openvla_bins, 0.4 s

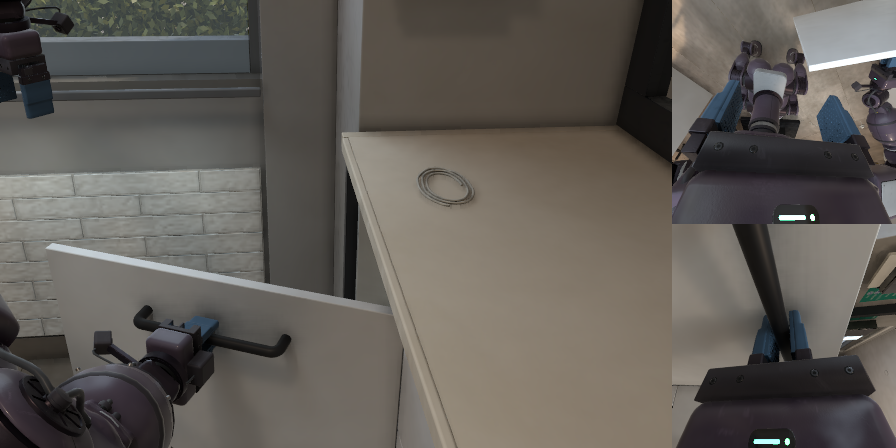R -188 155 938, 31 -37 88, 4 -91 -40, 16. L -466 -183 974, -1 88 47, 78 30 -54, 94. Camera 1372, 1 -88 -47

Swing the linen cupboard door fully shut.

149 102 179 127 176 155 1 128 128 128 128 128 128 255
